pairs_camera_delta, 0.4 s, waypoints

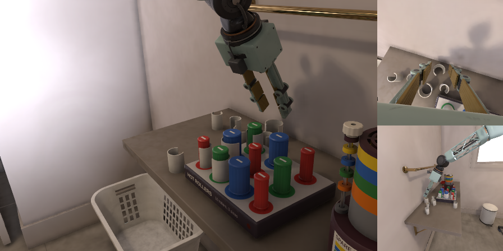R 225 -55 902, 44 63 64, 65 27 -71, 61. Camera 439, -7 -91 -41

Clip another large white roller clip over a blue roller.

position x=+4 y=+51 z=+23 rotation rx=+0.2 ry=+0.0 rz=-0.1
